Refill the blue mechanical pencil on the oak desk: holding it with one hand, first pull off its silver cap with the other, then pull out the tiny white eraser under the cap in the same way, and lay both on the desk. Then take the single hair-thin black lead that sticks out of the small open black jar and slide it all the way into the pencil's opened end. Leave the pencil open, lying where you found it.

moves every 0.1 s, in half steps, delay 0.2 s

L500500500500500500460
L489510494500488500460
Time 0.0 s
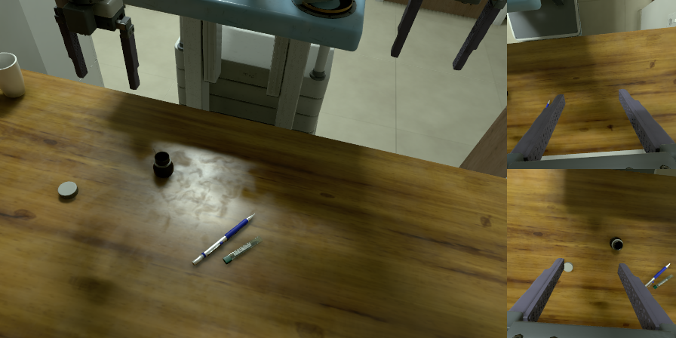C551 R449607381500600500597500477080e453493434 L571582373500600500597500477080e546488435

L471526485500470500460
L451548474500446500481
L431568465500426500500
L419578460500414500500
L413584456500408500500
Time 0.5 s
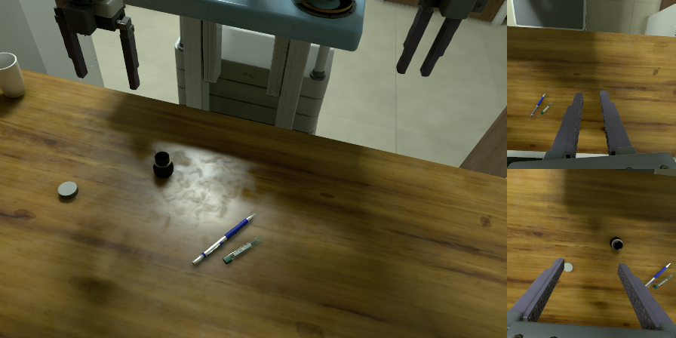C551 R449607381500600500597500477080e453493434 L564588369500600500600500503024e547489431

L412584455499406501500
L412584455499404501500
L412584455499404501500
L411584453499404501500
L411584453499406501500
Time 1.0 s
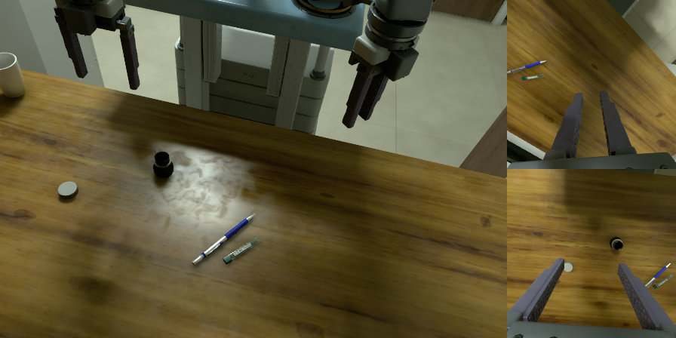C551 R449607382500600500597500477080e453493434 L545607360500600501575499566024e544492413

L411584453499406501500
L412584455499404501500
L412586455499404501500
L412586455499404501500
L412584455500404500500
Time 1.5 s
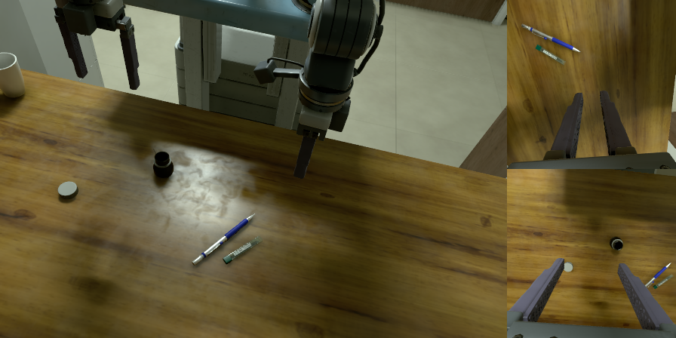C551 R449607381500600500597500477080e453493434 L526625350500600500514500599024e535503393

L412584455500404500500
L412584455499406501500
L419576460499414501500
L433564466499428501500
L453542477499450501500
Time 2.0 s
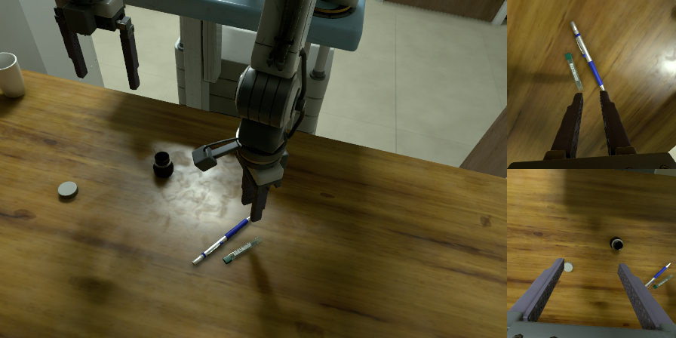C551 R449607381500600500597500477080e453493434 L507643341500600501447500585024e522519379

L477522489
hold
L499502499
hold
L500500500500500500500
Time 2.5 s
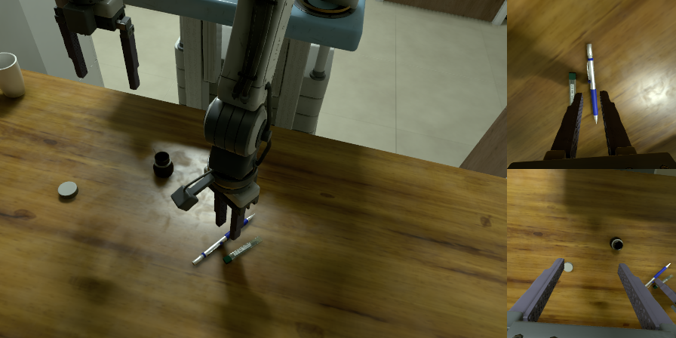C551 R449607381500600500597500477080e453493434 L501649338500600500430500571024e518525376

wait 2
L499516501
L497534503
L497548503
L497548503500498500500
L497532503
hold
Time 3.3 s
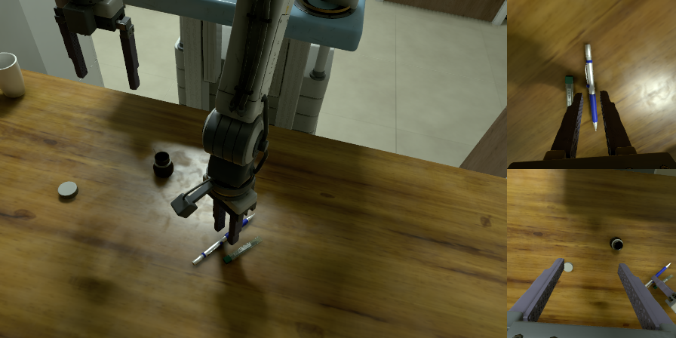C551 R449607381500600500597500477080e453493434 L501656338500600500430500571024e516530374

L500504500
hold
hold
L500500500
R500500500500500500460 L500500500500500500475
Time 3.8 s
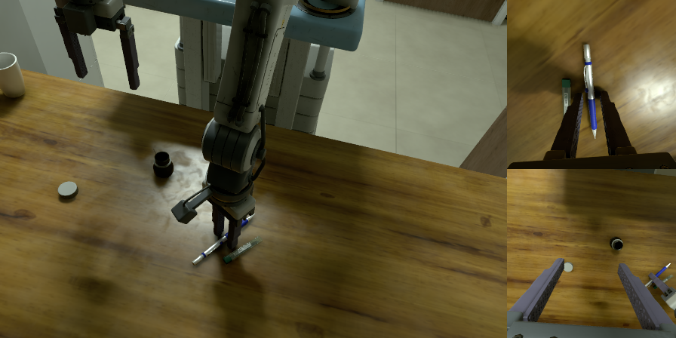C551 R449607381500600500597500477080e453493434 L501658338500600500429500571024e516531373

R500500500500500500460
R500500500500500500461
hold
hold
hold
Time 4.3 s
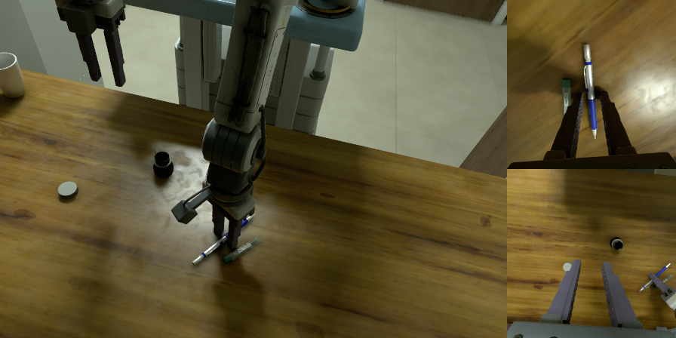C551 R449607381500600500597500477020e453493434 L501658338500600500429500571024e516531373

hold
hold
L500488500
L500466500
L497446503495504507500
L493436504490512519500
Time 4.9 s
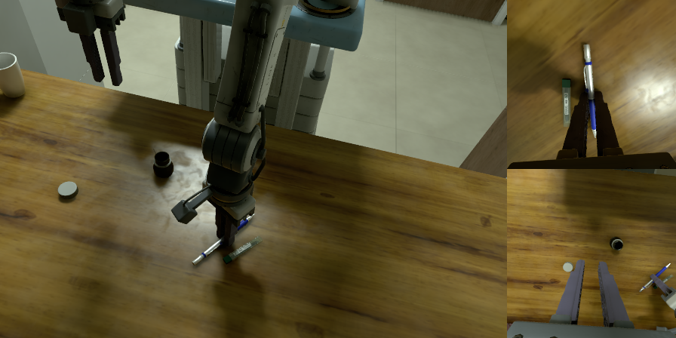C551 R449607381500600500597500477020e453493434 L501657338500600500429500571009e516530374

R504498496501504499500 L490446506487516528500
R511498488503512497500 L491464505485516529500
R514498480506518495500 L493482504485516529500
R517496474506520492500 L496490504486514526500
R522496470508524491500 L494492505486514526500
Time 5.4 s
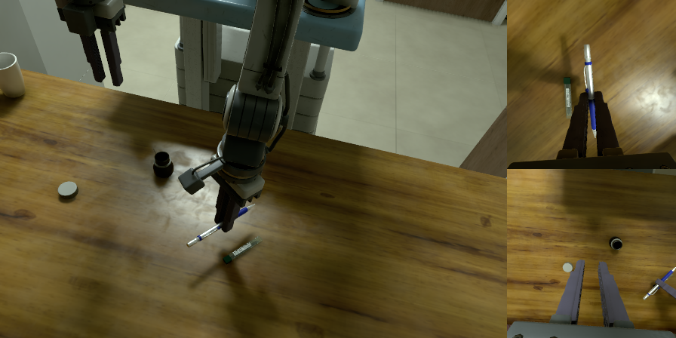C551 R450607380501600501596499473020e453493432 L499646339484598493436495577009e522520378

R528494462509532489500 L494490505486516526500
R534494457511538488500 L493490504484516527500
R537494451512542487500 L491490502484516530500
R545492439517552483500 L488488505481518536500
R556490424521564479500 L487484506476524542500
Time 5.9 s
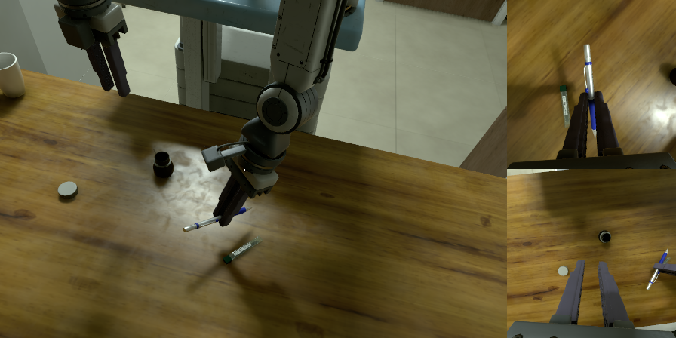C551 R456606373509599507588495452020e452497424 L498644341464592486446491584009e529518378

R564488412523574474500 L487480509471526549500
R568488405523578474500 L487476509470528553500
R570494404523578474500 L489476512470528553500
R574504405523576474500 L491474514471528552500
R574528427518562478500 L491478514474526547500
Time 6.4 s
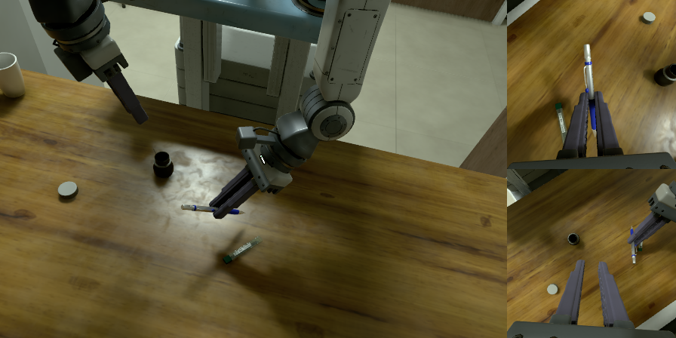C551 R468604355530594512552494415020e452507409 L495641343433572481465492593009e540525371

R569556455512542487500 L492482512481520538500
R559574482506522492500 L495488510487514525500
R547578499
R535566504
R525550504
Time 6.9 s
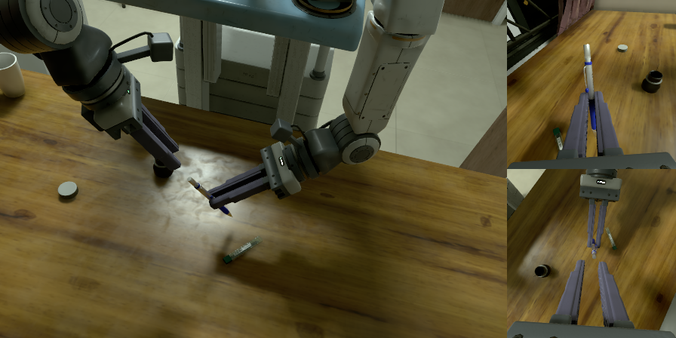C551 R483613343545589509519500402020e454517399 L493637345413546484481499598009e548535365

R517532504
hold
hold
hold
R500500500500500500480
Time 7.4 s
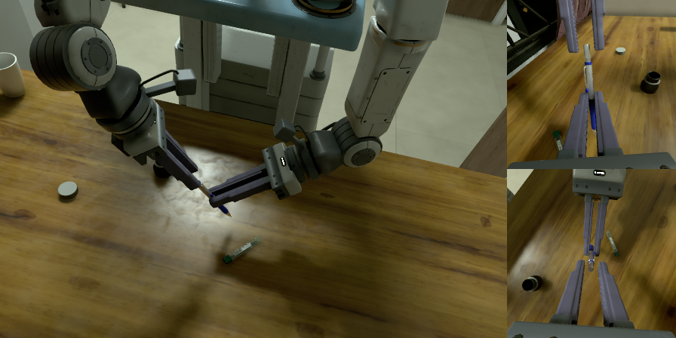C551 R487622344546589509518500402020e456520396 L493637345413546484482500598009e548535365

L500498500499500501500
hold
hold
hold
R497496500
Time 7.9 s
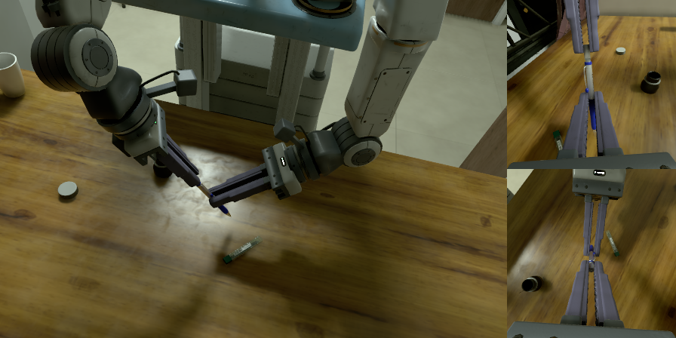C551 R487622344546589509518500402007e456520396 L493637345412545484482500598009e549535365

R494488500
R490482498
R487476498
R486472496
R487476498
R492484499
hold
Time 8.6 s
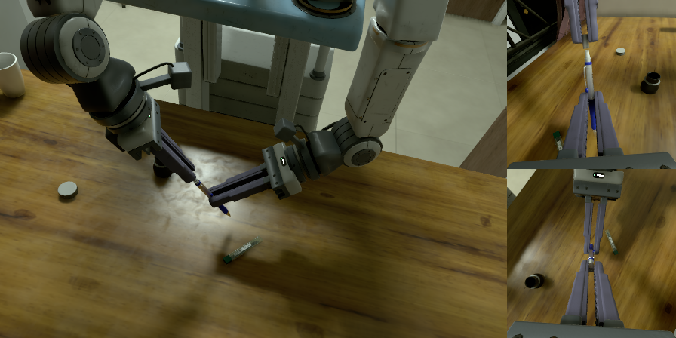C551 R485618344546589508518500402007e455518398 L493637345412545484482500598009e549535365

hold
hold
R483518496500500497500
R471540491501500492500
R467578487504500480500
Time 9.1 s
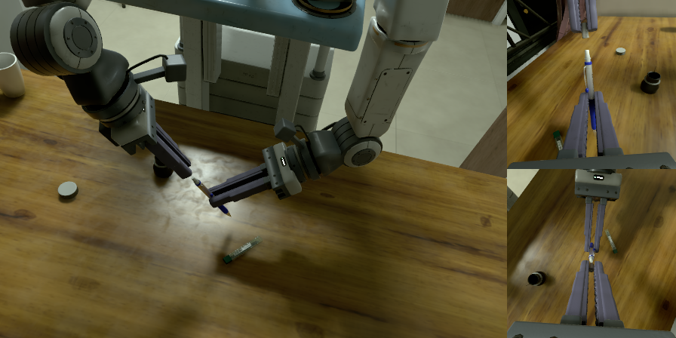C551 R485616344546589509518500402007e454518398 L493637345412545484482500598009e549535365

R475606484506500471500
R484626485507500462500
R487630485505502461500
R488618487504502465500
R491600490505502472500
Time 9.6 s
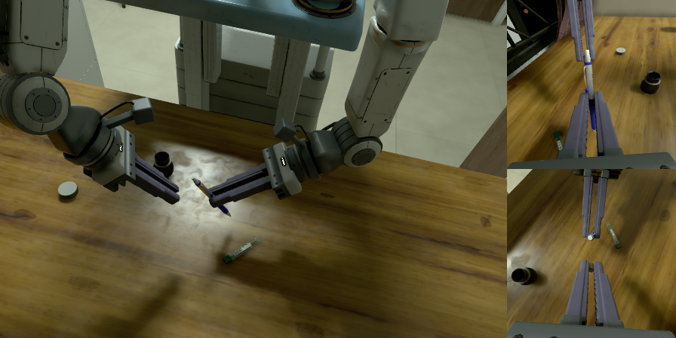C551 R479636341561578512519501402007e445539385 L493637345412545484482500598009e549535365

R495578494503500482500
R497558497
R499534499
hold
hold
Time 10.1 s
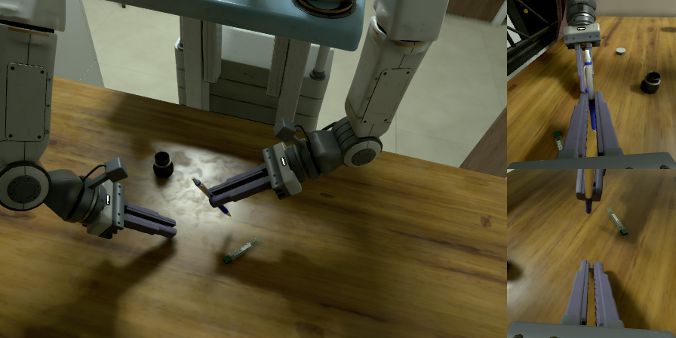C551 R478655339573567514518500402007e440560381 L493637345412545484482500598009e549535365

hold
R500500500500500500513
hold
hold
hold
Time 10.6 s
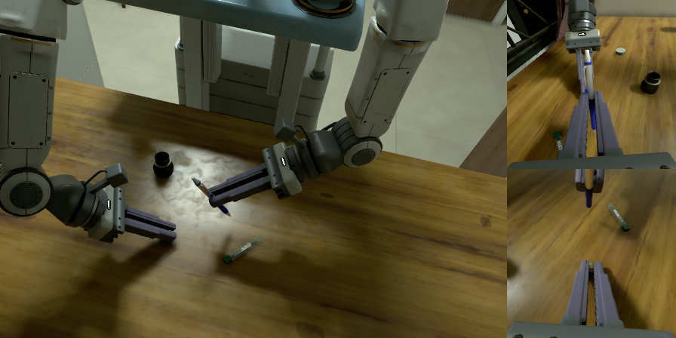C551 R477656339573567513518500402020e440560381 L493637345412545484482500598009e549535365

R500496500
R494478500
R492456499500500503500
R494430502498500510500
R505410506497500518500
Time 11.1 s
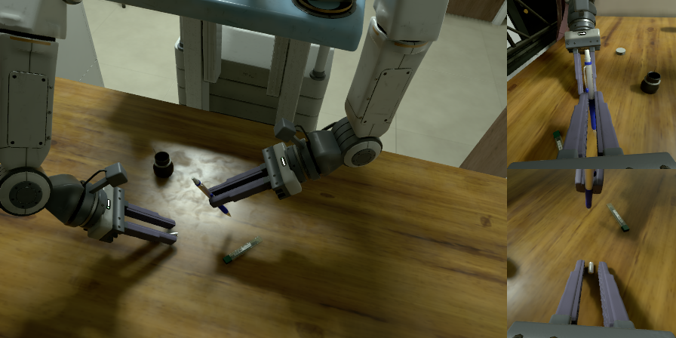C551 R477654339573567513518500402020e440557381 L493637345412545484482500598009e549535365

R516396512496500525500
R522388516495500531500
R523384517494500532500
R525386516494500532500
R527404516494500529500
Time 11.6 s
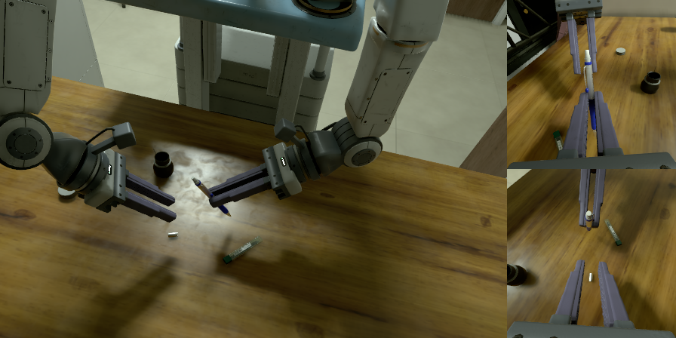C551 R479633341561578511518500402020e447531389 L493637345412545484482500598009e549535365

R532430515496500525500
R532472512499500517500
R526510509
R521528506
R514528504
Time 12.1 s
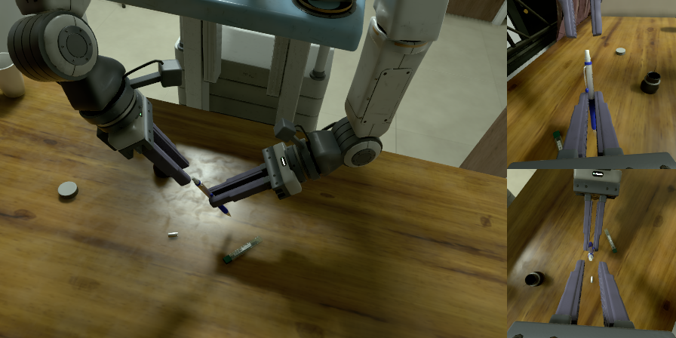C551 R485618344546589508518500402020e456518398 L493637345412545484482500598009e549535365

L500500500
hold
hold
hold
R500500500500500500480
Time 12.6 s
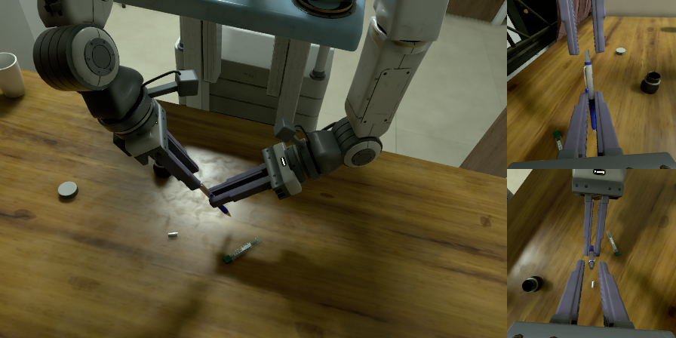C551 R488622344545589508518500402020e457520396 L493637345412545484482500598009e549535365

hold
hold
hold
R500496500
R496490498
R492482499
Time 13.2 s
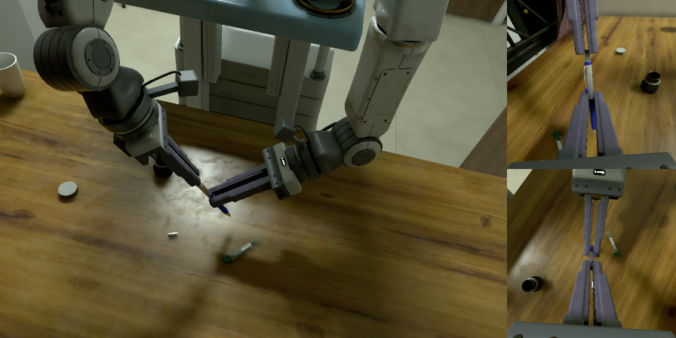C551 R488622344545589508518500402004e457520396 L493637345412545484482500598009e549535365

R487478498
R487478498
R489478496
R492482499
R494490500
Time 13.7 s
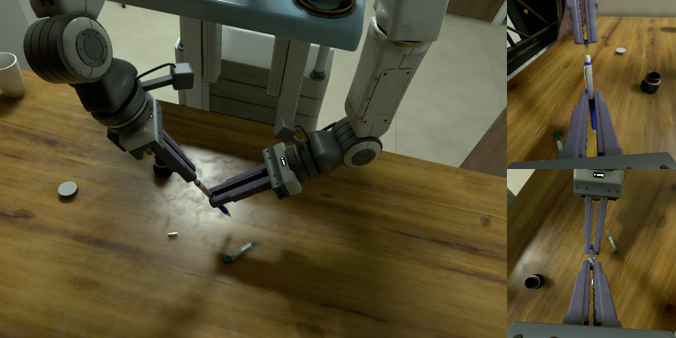C551 R486618344545589508518500402004e455518398 L493637345412545484482500598009e549535365

hold
hold
hold
R485518498500500497500
R469540498501500492500
R464576502504500480500
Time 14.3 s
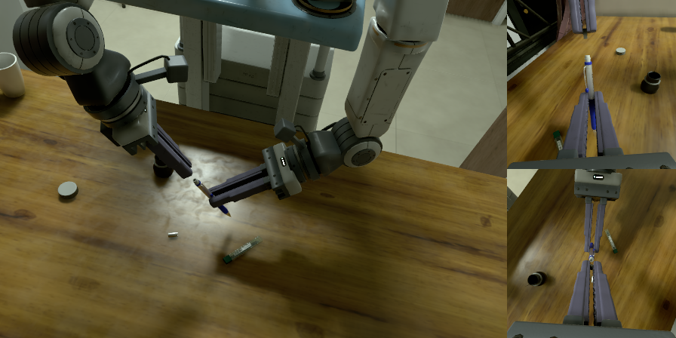C551 R485617344545589508518500402004e455518398 L493637345412545484482500598009e549535365

R471606507505500469500
R478626509507500462500
R481630509505500461500
R482618510506500465500
R487602509505500472500
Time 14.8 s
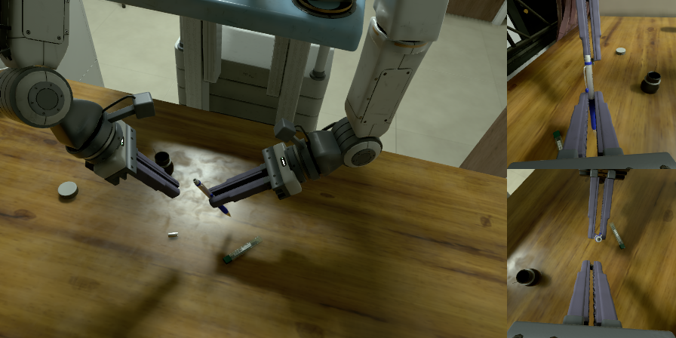C551 R479636344561578512518500402004e444536387 L493637345412545484482500598009e549535365

R491578505503500482500
R496556504
R499532501
hold
hold
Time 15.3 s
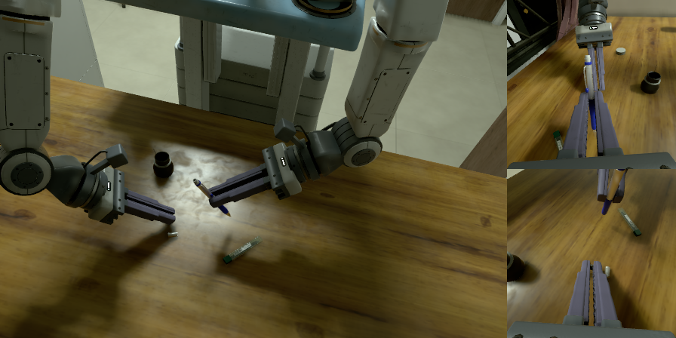C551 R476655346573567514518500402004e439555382 L493637345412545484482500598009e549535365

hold
hold
R500500500500500500512
hold
hold
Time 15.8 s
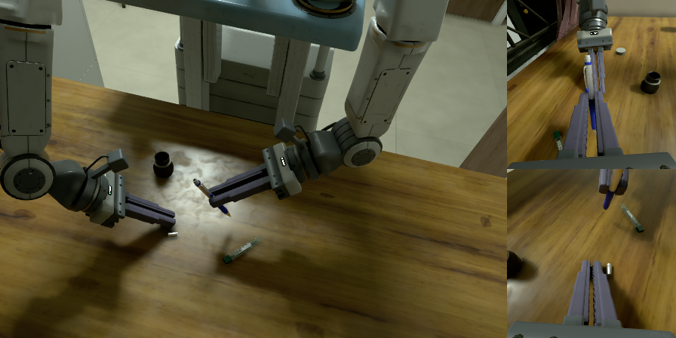C551 R476656346573567513518500402016e439555382 L493637345412545484482500598009e549535365

hold
R496488501
R489466502500502503500
R479448516501510513500
R475442538501520528500
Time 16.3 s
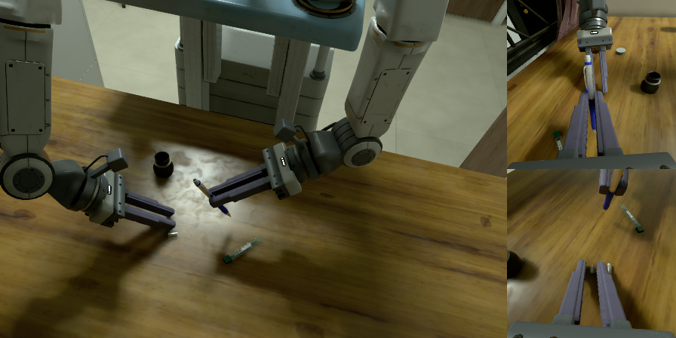C551 R476654346573567513518500402016e438553382 L493637345412545484482500598009e549535365

R471446561502528541500
R470448575503532548500
R468450582503534551500
R468450584503534551500
R469456583501532550500
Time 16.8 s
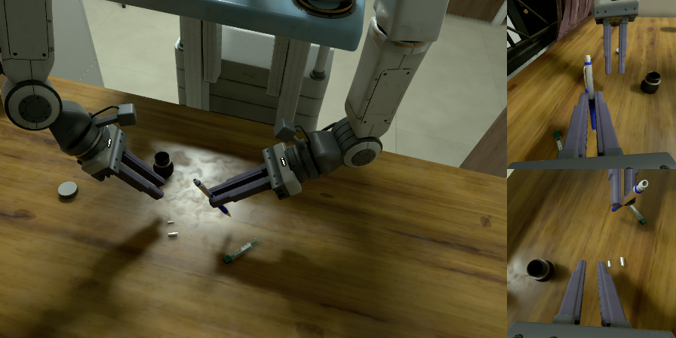C551 R470642358553585501498503400016e442525394 L493637345412545484482500598009e549535365

R470466580502530544500
R477486571501522534500
R486512560502514520500
R493524543
R496520525501502504500
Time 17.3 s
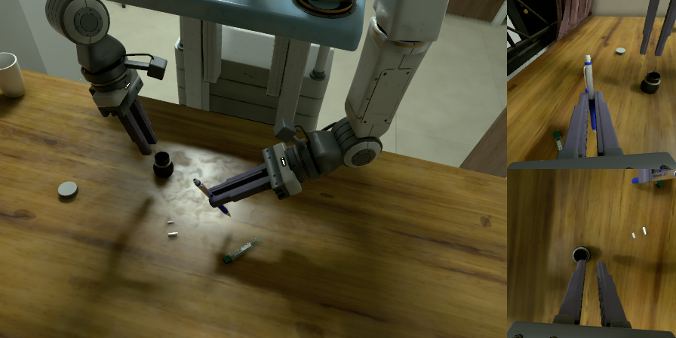C551 R464637374525597494477500403016e450508408 L493637345412545484482500598009e549535365

hold
hold
hold
R504512499
R507522499
R509532498
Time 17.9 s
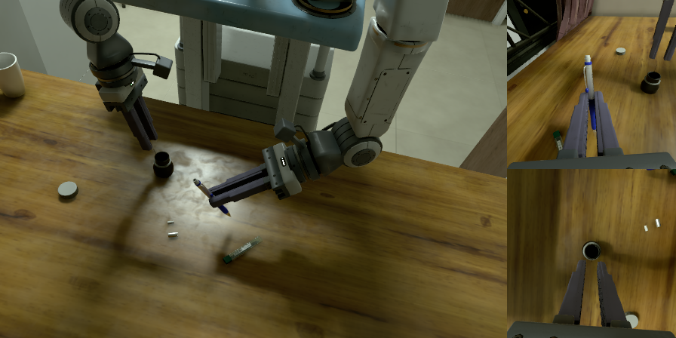C551 R464639377523597494476500403016e451509406 L493637345412545484482500598009e549535365

R509532498
hold
R503510500
hold
hold
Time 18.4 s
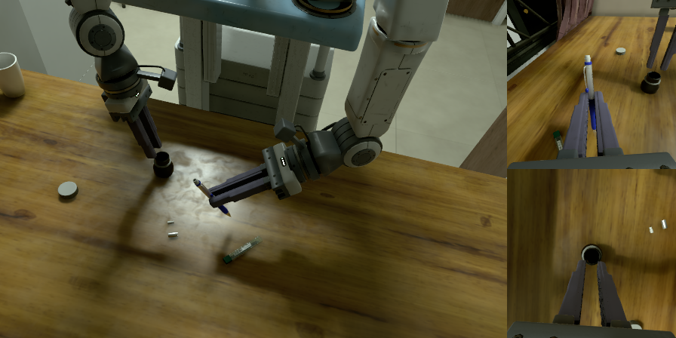C551 R465645377523597494476500403016e451513402 L493637345412545484482500598009e549535365

hold
R500500500500500500484
hold
hold
hold
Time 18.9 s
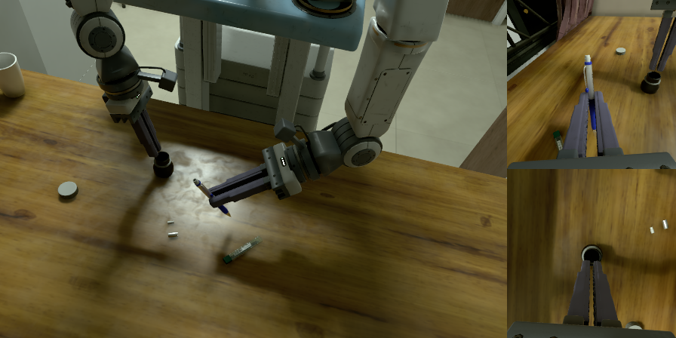C551 R465645377523597494476500403000e451513402 L493637345412545484482500598009e549535365

R499488501
R496468501
R490442504
R483420505
R483412496496486498500
R493420480489462496500
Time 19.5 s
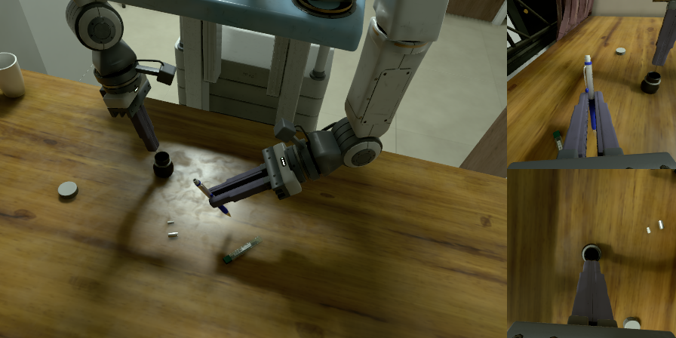C551 R464639377523597494476500403000e451507409 L493637345412545484482500598009e549535365

R507436462480440496500
R519450452476426494500
R525458446473420494500
R526462445473418494500
R526462445472418493500
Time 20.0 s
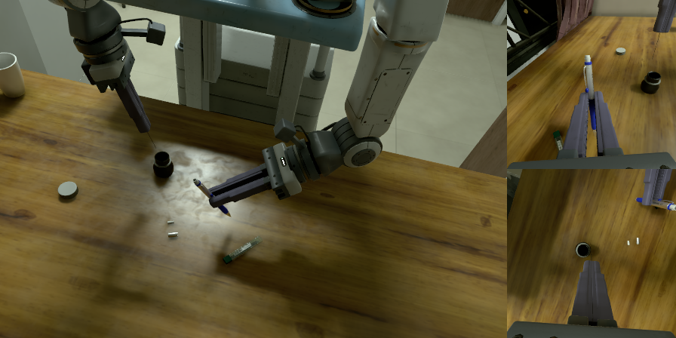C551 R465624371529596492511489401000e450502416 L493637345412545484482500598009e549535365

R527462446472418493500
R527462446472418493500
R527462446472418493500
R526462448472418493500
R526462448472418493500
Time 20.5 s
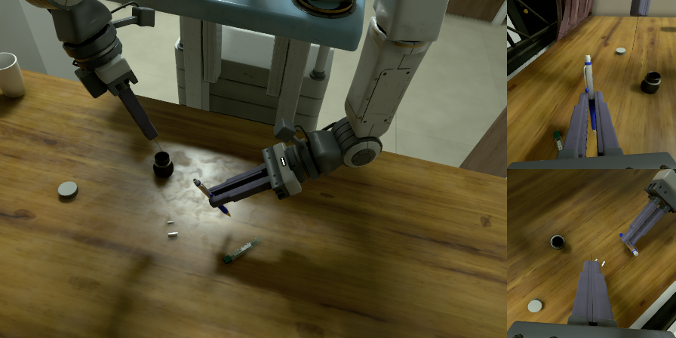C551 R470615359538592493564469430000e450504413 L493637345412545484482500598009e549535365

R526462448472418493500
R526464448472418493500
R526470453475424493500
R524482460478434496500
R526502472483452496500
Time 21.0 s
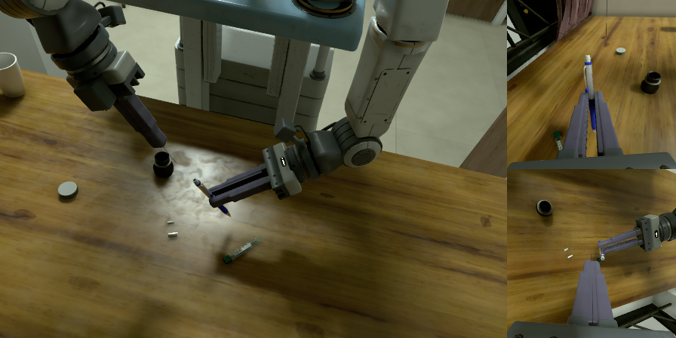C551 R476607347545589501589456487000e451509406 L493637345412545484482500598009e549535365

R525522486490472498500
R521528497
R511520501
hold
hold
